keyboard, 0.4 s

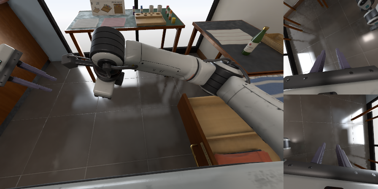R -141 342 290, -30 89 36, 13 -33 93, 41. L -397 342 324, 38 89 26, -13 33 -93, 40. Base. Head -5 52. Camera 635, 0 79 62, 100 0 0

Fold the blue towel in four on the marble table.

B 7 0 -3.2
